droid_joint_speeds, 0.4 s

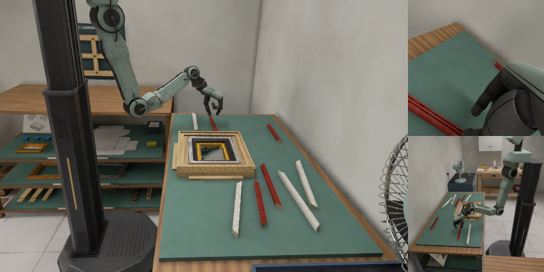R joints -29 9 111 -17 -84 23, 573 220 88, 4 0 -100, 100 2 4, 11, tips 20 35 149, 20 78 150, 8 52 89, -13 49 80. Torso joints 699. Base. Camera 345 -1307 614, 11 91 -40, 99 -10 4

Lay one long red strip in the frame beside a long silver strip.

[0.03, -0.02, -0.02, 0.01, 0.04, -0.02, 0.90, 0.000, 0.000, 0.000, 0.000, 0.000, 0.000, 0.000, 0.000, 0.000, 0.000, 0.000, 0.000, 0.000, 0.000, 0.000, 0.000]
